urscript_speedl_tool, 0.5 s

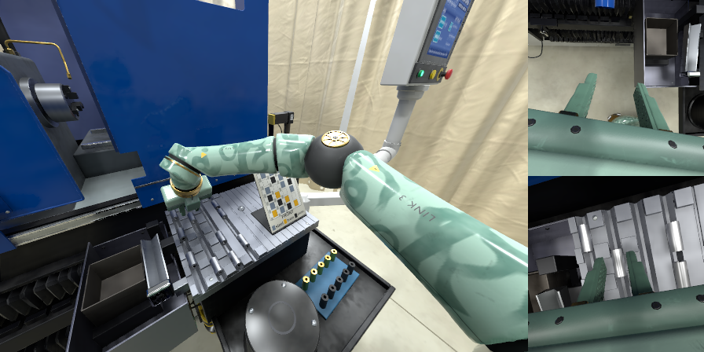R -222 339 414, -27 88 38, 82 0 58, 28. L -413 164 19, -20 87 46, 92 0 39, 50. Base. Head -23 29. Camera 542, 0 48 88, 100 0 0

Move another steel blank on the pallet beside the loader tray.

speedl(in_tool([-0.018, 0.003, 0.042, 0.00, 0.00, 0.00]), a=5) # right
rq_move(190) # right
speedl(in_tool([0.000, 0.000, 0.000, 0.00, 0.00, 0.00]), a=5) # left
rq_move(139) # left
set_base([0.000, 0.000, 0.000])
set_head([0.00, 0.00])
